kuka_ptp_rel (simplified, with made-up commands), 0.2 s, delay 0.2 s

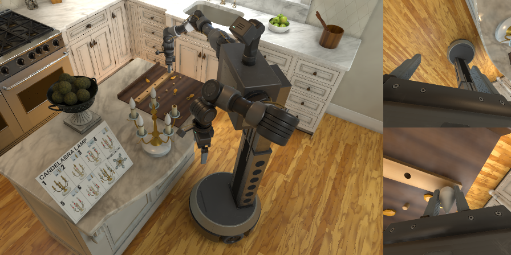R joints 85 84 -122 73 -54 10 -88, 311 -726 52, 0 0 -100, -18 -98 0, 30. L joints 159 50 -131 131 -78 41 159, 360 361 441, 0 0 -100, 0 -100 0, 110. Torso joints 918. Base. Camera 582 1066 1341, -17 -67 -73, -98 21 4

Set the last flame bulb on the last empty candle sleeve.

R: PTP_REL {A1 2.36, A2 1.15, A3 1.90, A4 1.08, A5 -4.13, A6 -1.11, A7 -1.08}
R: GRIP(24.8)
